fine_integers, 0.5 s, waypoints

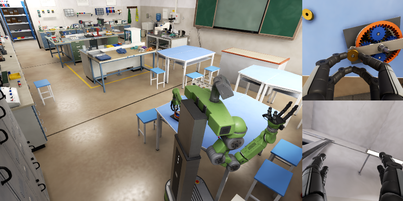R 324 -238 694, -9 -8 99, -99 -8 -9, 126, tips 18 -74 147, 18 74 147, -18 74 147, -18 -74 147. L 24 712 88, 0 -1 -100, 24 -97 1, 22, tips 19 19 146, 18 -19 146, -18 -6 140, -18 5 140. Base. Camera -598 -882 1233, 18 84 -51, 98 -20 0
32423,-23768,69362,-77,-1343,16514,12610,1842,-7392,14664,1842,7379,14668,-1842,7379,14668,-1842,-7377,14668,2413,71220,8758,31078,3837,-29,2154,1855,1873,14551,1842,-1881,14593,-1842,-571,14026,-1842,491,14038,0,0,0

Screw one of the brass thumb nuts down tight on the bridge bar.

32459,-23758,69358,-56,-1355,16512,12610,1842,-7381,14669,1842,7362,14674,-1842,7362,14674,-1842,-7362,14675,3060,73083,8765,28001,-14105,-20,654,1870,564,14187,1842,188,13829,-1842,-90,13962,-1842,28,13964,74,-43,-2
